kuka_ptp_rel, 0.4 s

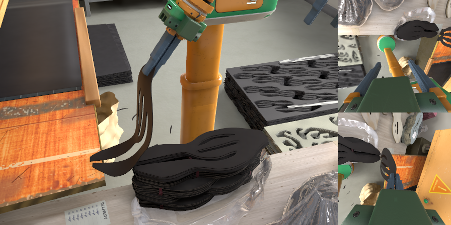R joints 118 48 -107 120 93 -116 61, 320 -281 373, 3 -58 -81, 8 -81 58, 2. L joints 143 47 -124 104 -37 87 -127, 290 134 422, -19 -27 -94, 13 -96 24, 80. Torso joints 924. Camera 880 -396 725, -75 21 -63, 26 96 0

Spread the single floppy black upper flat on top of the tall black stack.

R: PTP_REL {A1 22.88, A2 -5.61, A3 -11.05, A4 -17.84, A5 10.96, A6 -0.07, A7 -19.53}
R: GRIP(0.2)
L: PTP_REL {A1 -0.07, A2 -0.04, A3 -0.01, A4 -0.12, A5 -0.01, A6 0.02, A7 -0.08}
